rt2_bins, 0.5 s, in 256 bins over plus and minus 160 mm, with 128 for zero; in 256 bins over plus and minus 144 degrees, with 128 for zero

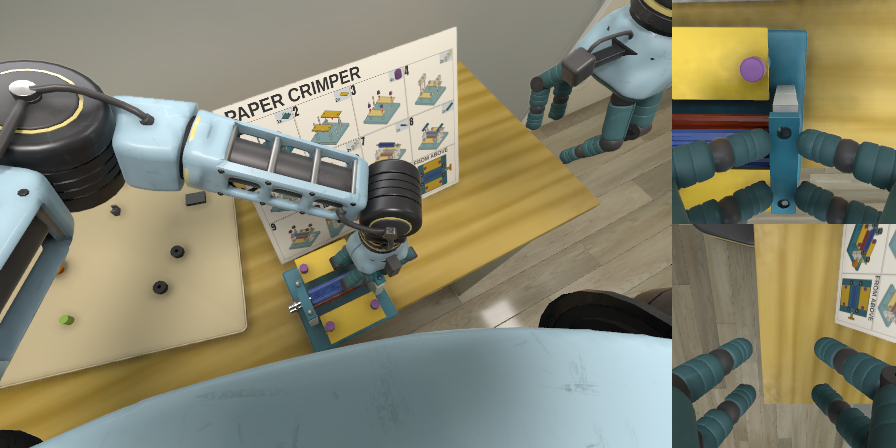R 323 -343 305, 0 0 -100, 97 24 0, 40, tips 19 -28 131, 19 28 131, -19 28 131, -19 -28 132. L 280 -113 76, 0 0 -100, 22 -97 0, 12, tips 19 14 108, 19 -14 108, -19 -14 108, -19 14 108. Base. Head -13 63. Camera 114 -17 602, 44 -10 -89, -22 -98 0

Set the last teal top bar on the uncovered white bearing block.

0 128 128 128 128 128 128 165 128 128 128 128 128 128 128 128 128 128 128 128 128 128 122 128 128 128 255 128 128 128 128 128 128 128 128 128 128 128 128 128 128 128 128 128
